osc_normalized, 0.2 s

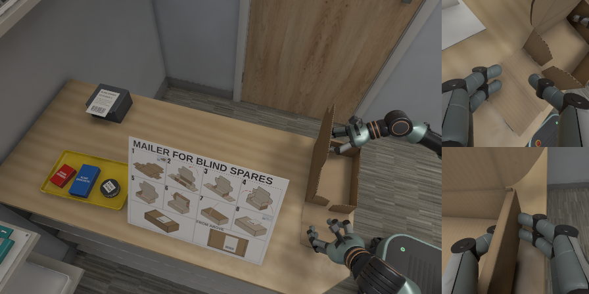R 715 -83 28, 76 39 -52, 36 -92 -17, 5, tips 0 -12 143, 12 11 145, -12 10 144. L 648 232 82, 44 -55 -71, -58 -78 25, 35, tips 0 26 146, 12 -26 147, -12 -26 147. Base. Camera 806 591 905, 22 -49 -84, -90 -43 1

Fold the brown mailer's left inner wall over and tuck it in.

[0.000, 0.000, 0.000, 0.000, 0.000, 0.000, 1.00, 0.000, 0.000, 0.000, 0.000, 0.000, 0.000, 0.000, 0.000, 0.000, -0.002, 0.066, -0.021, -0.100, 0.058, 0.190, 0.47, 0.000, 0.000, 0.000, 0.000, 0.000, 0.000, 0.000, 0.006, 0.000, 0.000, 0.000, 0.000]
